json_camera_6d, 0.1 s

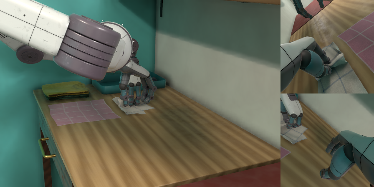R -17 23 1315, -1 95 30, 84 -15 52, 62, tips 21 17 153, 30 99 154, 6 99 154. L -36 38 1599, -1 95 31, -32 -30 90, 0, tips 21 -45 154, 31 -64 155, 5 -63 155. Base. Camera 543, 1 -95 -30
{"right": {"position": [-0.017, 0.023, 1.315], "rotation": [-0.540, -0.258, 0.801, 0.841, -0.151, 0.519], "gripper": 0.062, "thumb": [0.021, 0.017, 0.153], "index": [0.030, 0.099, 0.154], "middle": [0.006, 0.099, 0.154]}, "left": {"position": [-0.036, 0.038, 1.599], "rotation": [-0.946, 0.097, -0.309, -0.323, -0.299, 0.898], "gripper": 0.000, "thumb": [0.021, -0.045, 0.154], "index": [0.031, -0.064, 0.155], "middle": [0.005, -0.063, 0.155]}, "base": [0.000, 0.000, 0.000]}

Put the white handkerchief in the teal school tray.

{"right": {"position": [-0.017, 0.024, 1.315], "rotation": [-0.540, -0.258, 0.801, 0.841, -0.151, 0.519], "gripper": 0.062, "thumb": [0.021, 0.017, 0.153], "index": [0.030, 0.100, 0.154], "middle": [0.006, 0.099, 0.154]}, "left": {"position": [-0.037, 0.039, 1.599], "rotation": [-0.946, 0.095, -0.310, -0.324, -0.297, 0.898], "gripper": 0.000, "thumb": [0.026, -0.085, 0.136], "index": [0.028, -0.038, 0.142], "middle": [0.007, -0.050, 0.148]}, "base": [0.000, 0.000, 0.000]}
